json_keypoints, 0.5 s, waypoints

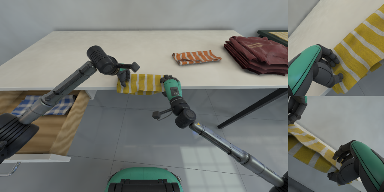R 573 -101 777, 76 13 -63, 63 10 77, 32, tips 16 19 125, 21 65 124, 4 67 124, -12 69 122, -27 71 109. L 580 95 796, 2 0 -100, -98 19 -2, 27, tips 15 -26 124, 21 -68 125, 4 -67 125, -12 -63 121, -27 -65 109. Base. Head 0 35. Camera 211 -1 1151, 61 0 -79, 0 -100 0
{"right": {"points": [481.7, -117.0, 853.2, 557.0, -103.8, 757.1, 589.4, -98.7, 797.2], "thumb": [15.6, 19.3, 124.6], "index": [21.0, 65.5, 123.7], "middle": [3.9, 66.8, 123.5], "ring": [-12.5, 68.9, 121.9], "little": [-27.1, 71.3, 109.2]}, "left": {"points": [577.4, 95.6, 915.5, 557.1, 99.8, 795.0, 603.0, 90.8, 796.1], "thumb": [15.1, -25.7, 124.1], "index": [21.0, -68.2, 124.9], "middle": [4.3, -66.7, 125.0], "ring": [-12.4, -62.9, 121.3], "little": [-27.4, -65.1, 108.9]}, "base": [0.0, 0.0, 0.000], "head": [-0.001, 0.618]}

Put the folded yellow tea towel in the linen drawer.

{"right": {"points": [472.0, -117.0, 869.4, 557.3, -103.3, 785.6, 569.9, -101.3, 801.1], "thumb": [16.6, 41.9, 120.1], "index": [21.0, 58.2, 123.6], "middle": [3.9, 60.0, 123.3], "ring": [-12.5, 59.5, 122.0], "little": [-27.1, 61.7, 109.3]}, "left": {"points": [576.3, 95.8, 913.6, 555.3, 100.3, 793.1, 601.8, 91.1, 794.0], "thumb": [15.4, -26.5, 124.0], "index": [21.0, -68.7, 125.0], "middle": [4.3, -67.5, 125.6], "ring": [-12.4, -62.8, 121.4], "little": [-27.5, -65.0, 108.9]}, "base": [-0.1, 0.2, 0.000]}
